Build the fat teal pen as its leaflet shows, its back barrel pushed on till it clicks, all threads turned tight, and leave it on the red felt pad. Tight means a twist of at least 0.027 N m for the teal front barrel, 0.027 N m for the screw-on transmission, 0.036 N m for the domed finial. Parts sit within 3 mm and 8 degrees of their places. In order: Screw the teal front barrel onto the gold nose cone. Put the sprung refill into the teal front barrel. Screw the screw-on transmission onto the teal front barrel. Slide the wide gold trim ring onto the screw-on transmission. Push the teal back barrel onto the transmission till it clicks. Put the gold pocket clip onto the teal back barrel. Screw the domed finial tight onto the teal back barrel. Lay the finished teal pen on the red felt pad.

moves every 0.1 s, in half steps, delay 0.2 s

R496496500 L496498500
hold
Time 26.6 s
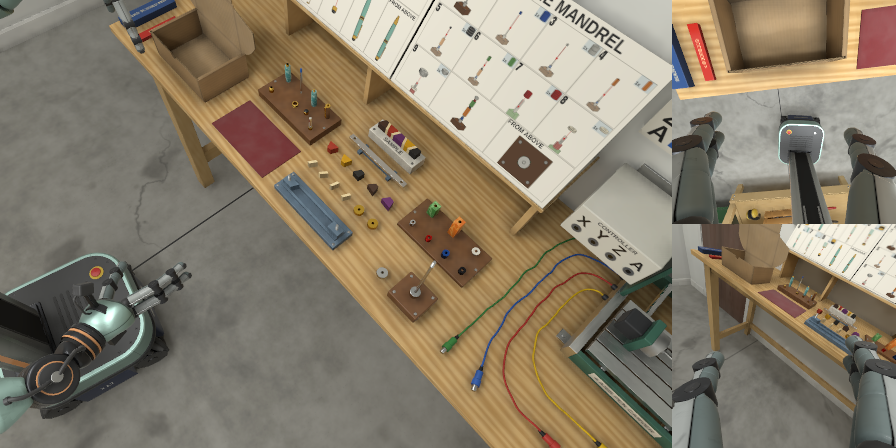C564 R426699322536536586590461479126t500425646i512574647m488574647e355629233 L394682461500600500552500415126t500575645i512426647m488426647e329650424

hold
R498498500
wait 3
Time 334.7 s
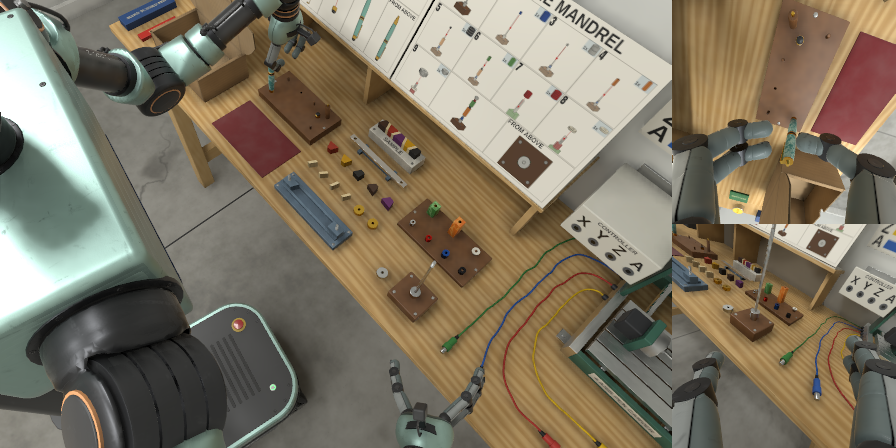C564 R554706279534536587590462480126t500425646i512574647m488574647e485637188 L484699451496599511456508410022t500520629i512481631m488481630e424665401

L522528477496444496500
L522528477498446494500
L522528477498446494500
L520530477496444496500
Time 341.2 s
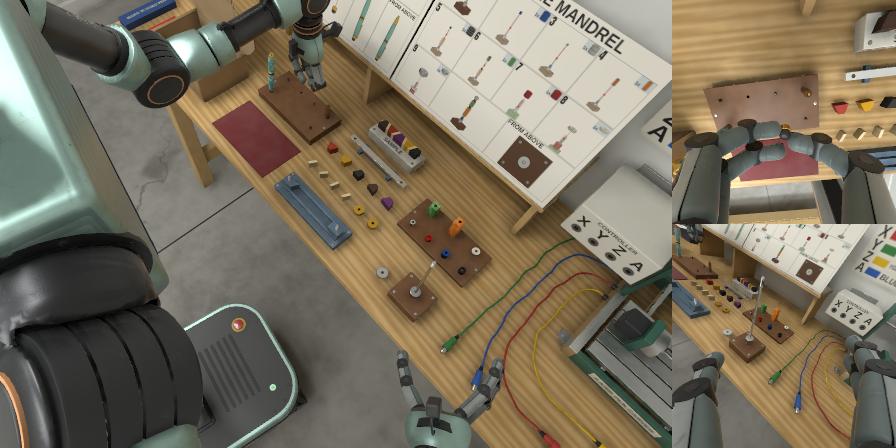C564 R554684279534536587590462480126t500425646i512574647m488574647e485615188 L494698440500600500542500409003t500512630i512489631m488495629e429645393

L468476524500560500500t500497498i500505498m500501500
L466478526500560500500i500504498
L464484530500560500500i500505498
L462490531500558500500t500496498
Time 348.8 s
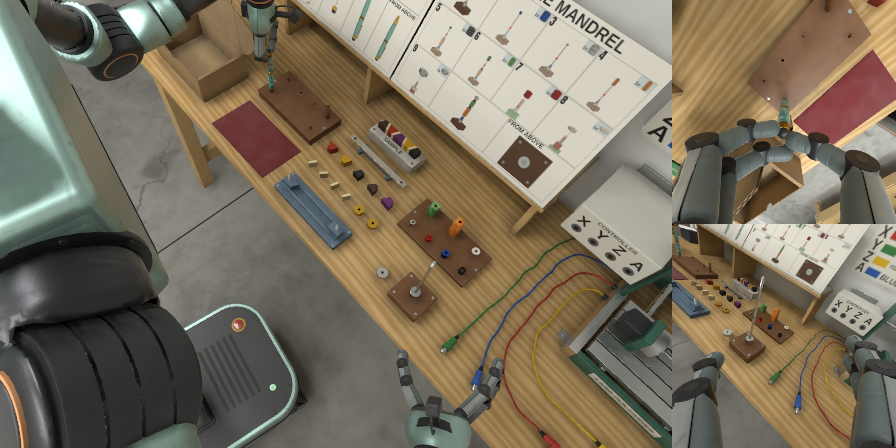C564 R554684279534536587590462480126t500425646i512574647m488574647e485615188 L470696456498600503498503400000t500510631i512488632m488502627e410643404

L500502506498596502500
L500502506498612504500
L500502504498614504500
L502502502498616504500
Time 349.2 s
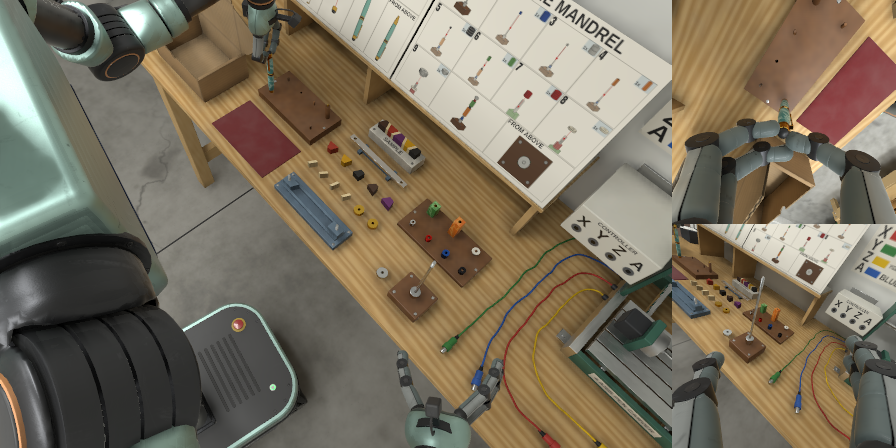C564 R554684279534536587590462480126t500425646i512574647m488574647e485615188 L470696456498600503455502411000t500510631i512488632m488502627e411643404

L504502502496616504500
L504502502496616504500
L504500500498598504500
L500494500500554502500
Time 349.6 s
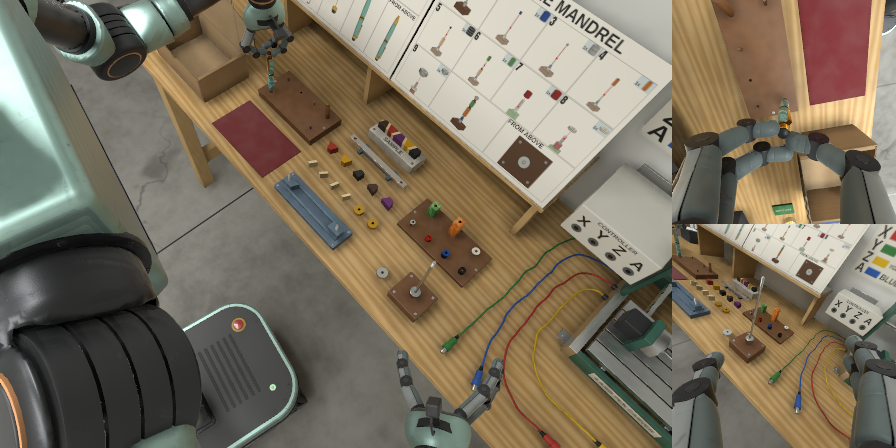C564 R554684279534536587590462480126t500425646i512574647m488574647e485615188 L472696457497600503401498484000t500510631i512488632m488502627e412643404

L498490498500500500500
L494490500502444498500
L492494497502404496500
L492498497502388496500
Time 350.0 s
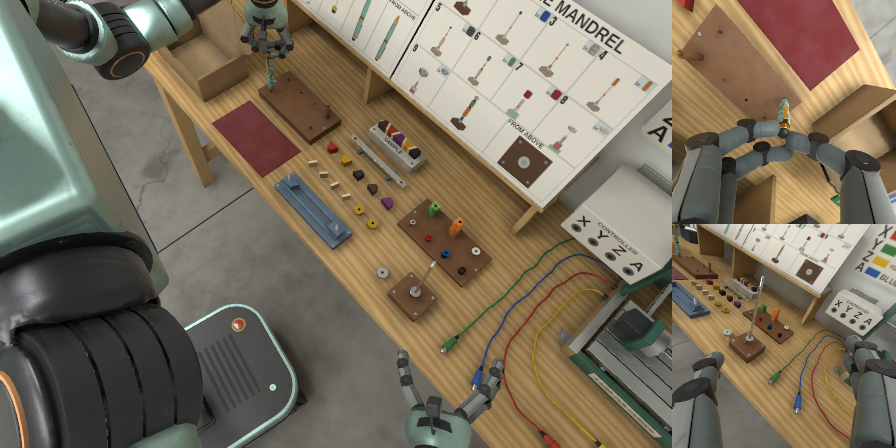C564 R554684279534536587590462480126t500425646i512574647m488574647e485615188 L472696457497600503400497499000t500510631i512488632m488502627e412643404

L492498497502388496500
L492498495504386496500
L494498494504384496500
L496498494502386496500
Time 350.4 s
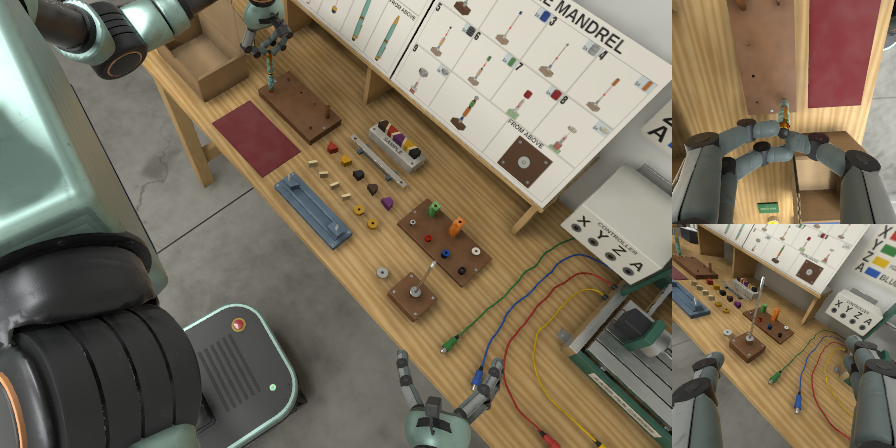C564 R554684279534536587590462480126t500425646i512574647m488574647e485615188 L471695457497600503431500427000t500510631i512488632m488502627e411643404

L496500494502404496500
L496506498502444498500
L498508500500500500500
L498504504498558502500i500520487
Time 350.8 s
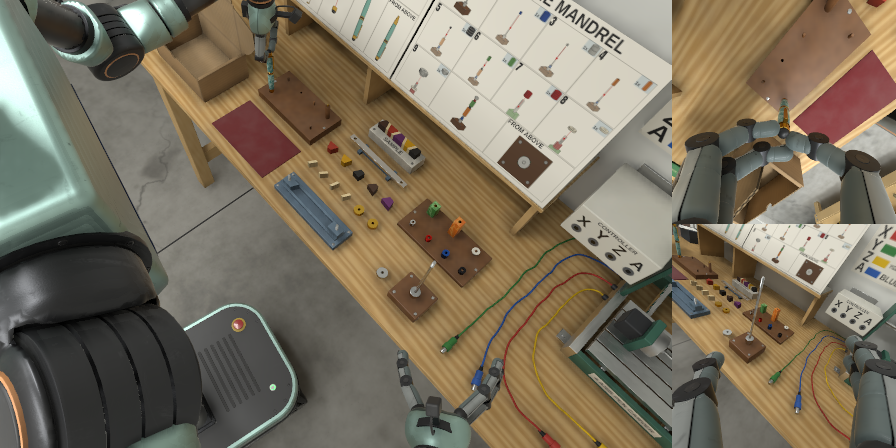C564 R554684279534536587590462480126t500425646i512574647m488574647e485615188 L470696456497600503498503400000t500510631i512488632m488502627e410644404

L500502504498596502500
L500502506498612502500
L502502504498612504500
L502502504498614504500
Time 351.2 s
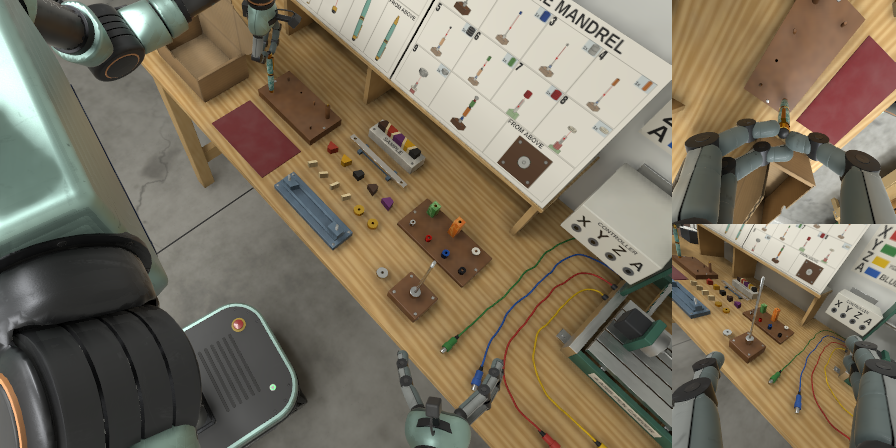C564 R554684279534536587590462480126t500425646i512574647m488574647e485615188 L470697456498600503454502411000t500510631i512488632m488502627e411643404

L504502502496616504500
L504502502496616504500
L502502500498598504500
L500502500500554502500
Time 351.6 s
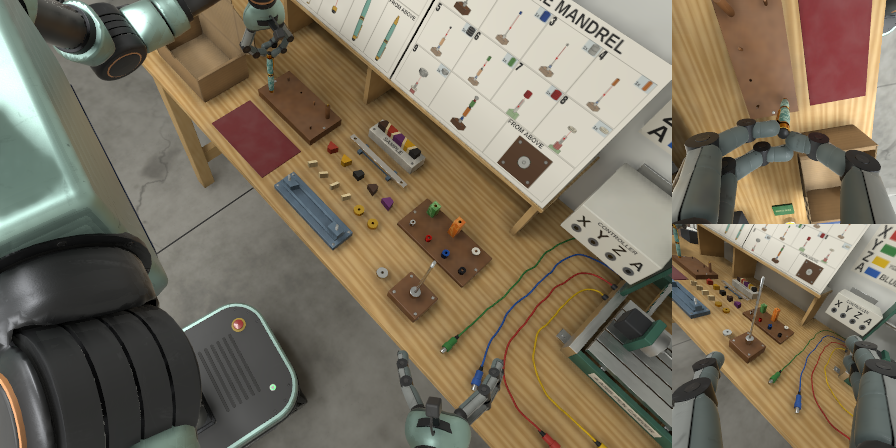C564 R554684279534536587590462480126t500425646i512574647m488574647e485615188 L472697457498600503401498484000t500510631i512488632m488502627e412643404

L498502498500516500500
hold
hold
hold
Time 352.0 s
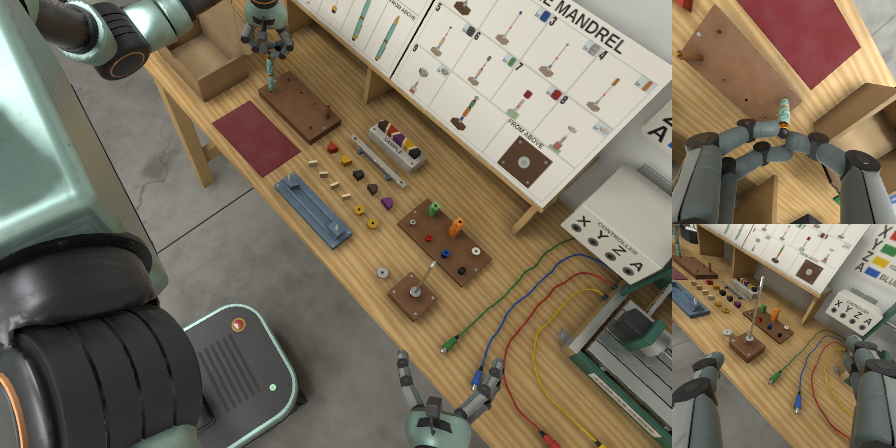C564 R554684279534536587590462480126t500425646i512574647m488574647e485615188 L472697457498600504400497509000t500510631i512488632m488502627e412643404

L498494500
L498490498500492500500
L496490500500454498500
L492494497502412498500
L490496497502390496500
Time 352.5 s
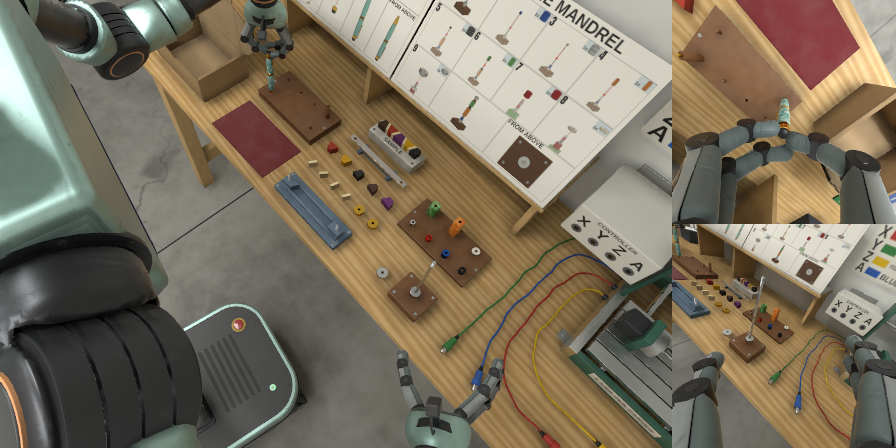C564 R554684279534536587590462480126t500425646i512574647m488574647e485615188 L472696457498600503400498496000t500510631i512488632m488502627e412643404

L492498495502386496500
L492498495502386496500
L494498496504384496500
L494498496504386496500
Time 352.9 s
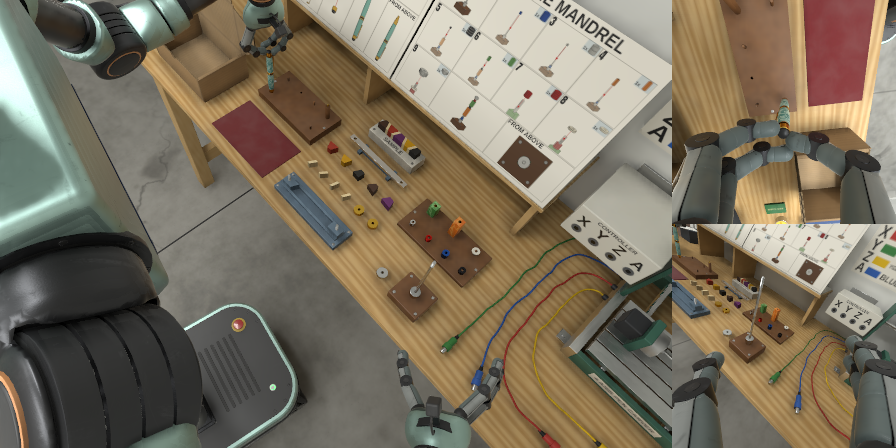C564 R554684279534536587590462480126t500425646i512574647m488574647e485615188 L471695457497600503434500425000t500510631i512488632m488502627e411643404

L496498494502394496500
L496504496500432498500
L498508498500482500500
L500506502500542500500
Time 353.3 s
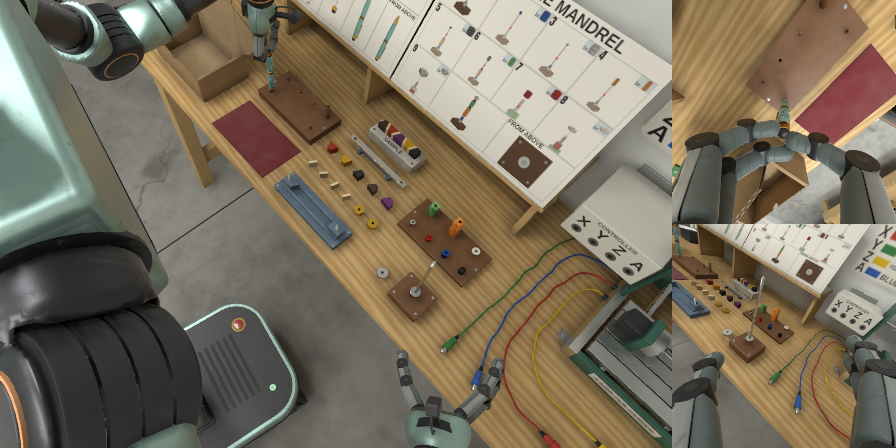C564 R554684279534536587590462480126t500425646i512574647m488574647e485615188 L470696456497600503498503400000t500510631i512488632m488502627e410643404

L500502504498588502500
L500500506498608504500
L500500504498614504500
L502500504498612502500
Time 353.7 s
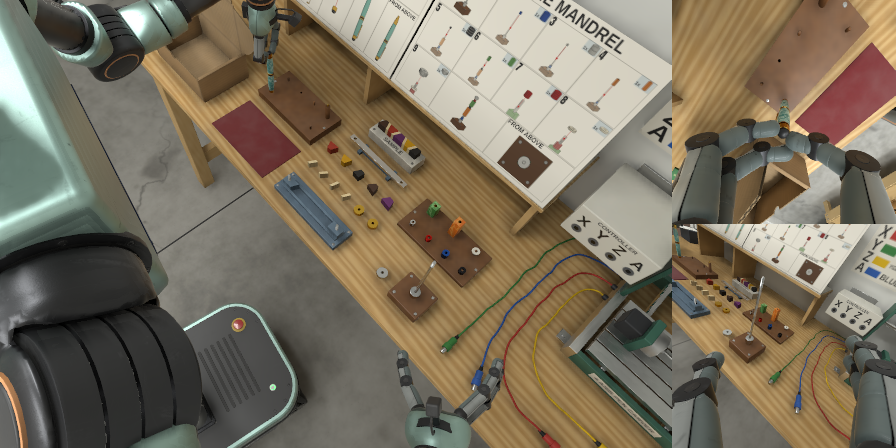C564 R554684279534536587590462480126t500425646i512574647m488574647e485615188 L470697456497600503459502409000t500510631i512488632m488502627e411643404

L504500504496614504500
L504500502496614504500
L504500500498606504500
L502494500500570502500
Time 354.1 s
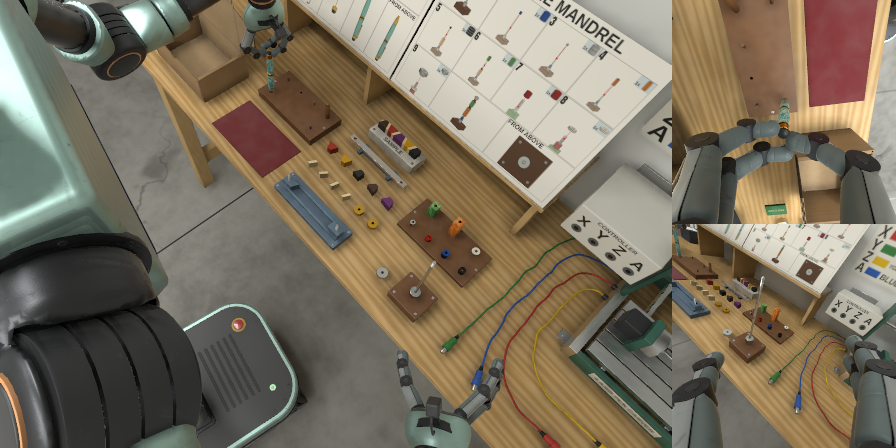C564 R554684279534536587590462480126t500425646i512574647m488574647e485615188 L471697457497600503403498477000t500510631i512488632m488502627e412643404

L500490498500520500500
L496490498500460498500
L492494497502412496500
L490496497502388496500
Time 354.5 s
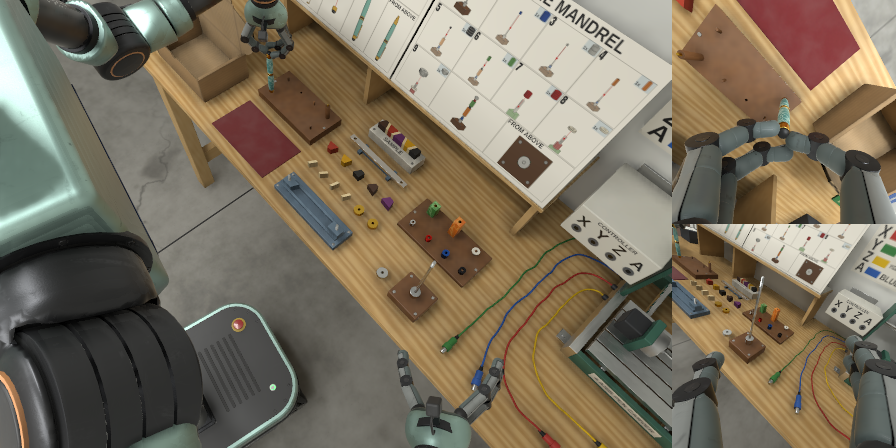C564 R554684279534536587590462480126t500425646i512574647m488574647e485615188 L472696457497600503400497503000t500510631i512488632m488502627e412643404

L492496497502386496500
L492498497502386496500
L494498496504388496500
L494498494504386496500
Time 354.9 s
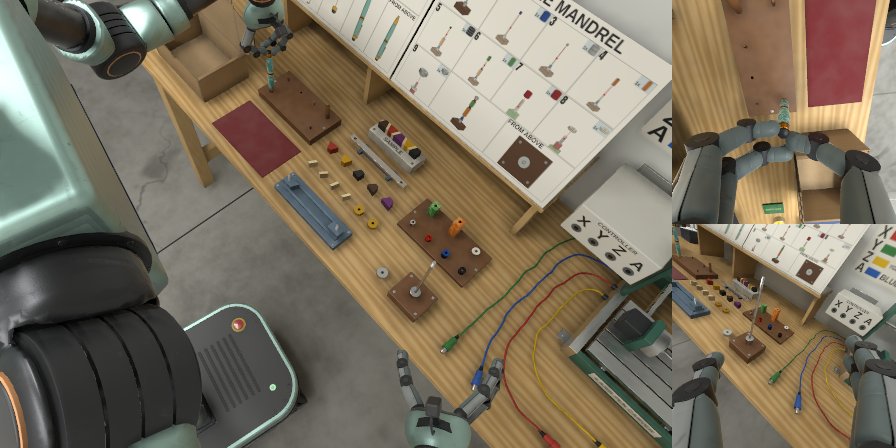C564 R554684279534536587590462480126t500425646i512574647m488574647e485615188 L471695457497600503427500431000t500510631i512488632m488502627e411643405

L497498492502392496500
L496504496500434498500
L498508500500482500500
L500506502500542500500
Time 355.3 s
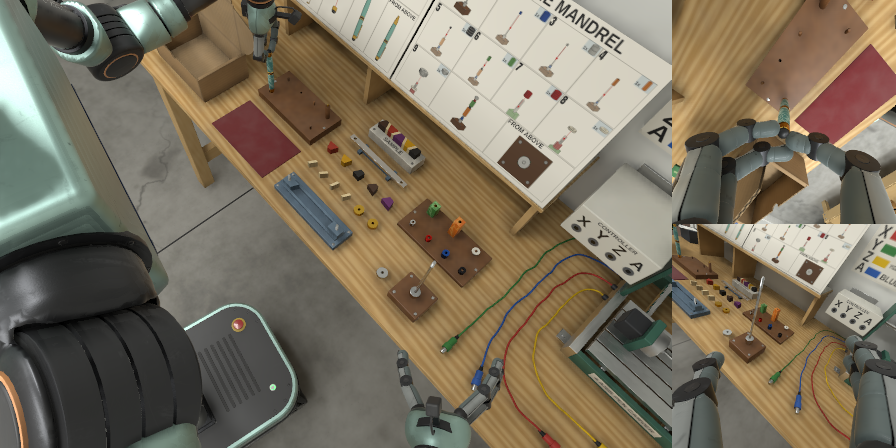C564 R554684279534536587590462480126t500425646i512574647m488574647e485615188 L470695456497600503496503400000t500510631i512488632m488502627e410643404

L500502504498586502500
L500500506498608504500
L500500506498614504500
L502500504498616504500t500486491i500521486
